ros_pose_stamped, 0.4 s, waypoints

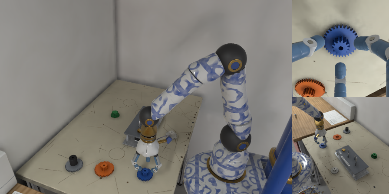R 386 79 53, 0 0 -100, -4 100 0, 46, tips 0 -33 146, 26 15 145, -26 15 145. Base. Camera 293 730 785, 14 -84 -52, -98 -19 4
pose: {position: {x: 0.3861, y: 0.0792, z: 0.0528}, orientation: {x: 0.021, y: -1.000, z: 0.002, w: 0.002}}
gripper: {position: 0.0460}
thumb: {thumb_x: 0.0000, thumb_y: -0.0334, thumb_z: 0.1457}
index: {index_x: 0.0258, index_y: 0.0150, index_z: 0.1451}
middle: {middle_x: -0.0258, middle_y: 0.0148, middle_z: 0.1451}
base: {forward: 0.0000, left: 0.0000, turn_left: 0.000}

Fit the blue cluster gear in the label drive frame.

pose: {position: {x: 0.3871, y: 0.0799, z: 0.0504}, orientation: {x: 0.021, y: -1.000, z: 0.001, w: 0.001}}
gripper: {position: 0.0481}
thumb: {thumb_x: 0.0000, thumb_y: -0.0312, thumb_z: 0.1467}
index: {index_x: 0.0270, index_y: 0.0158, index_z: 0.1467}
middle: {middle_x: -0.0270, middle_y: 0.0157, middle_z: 0.1467}
